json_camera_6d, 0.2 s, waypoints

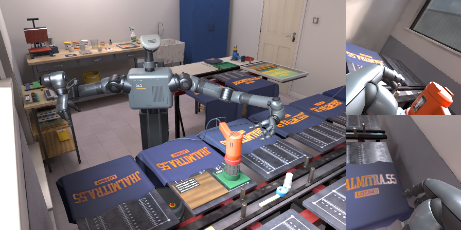R -538 15 1421, 35 71 61, -19 69 -70, 71, tips 17 -13 122, 29 105 124, 6 44 75, -13 40 67. L 444 91 1389, -91 40 -6, -21 -35 91, 96, tips 17 13 122, 29 -106 123, 6 -107 124, -13 -40 67. Base. Camera 937, -2 -90 -44
{"right": {"position": [-0.538, 0.015, 1.421], "rotation": [0.920, -0.130, -0.370, -0.185, 0.687, -0.702], "gripper": 0.071, "thumb": [0.017, -0.013, 0.122], "index": [0.029, 0.105, 0.124], "middle": [0.006, 0.044, 0.075], "ring": [-0.013, 0.040, 0.067]}, "left": {"position": [0.444, 0.091, 1.389], "rotation": [-0.346, -0.849, -0.400, -0.210, -0.345, 0.915], "gripper": 0.096, "thumb": [0.017, 0.013, 0.122], "index": [0.029, -0.106, 0.123], "middle": [0.006, -0.107, 0.124], "ring": [-0.013, -0.040, 0.067]}, "base": [0.000, 0.000, 0.000]}

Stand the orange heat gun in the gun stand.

{"done": true}
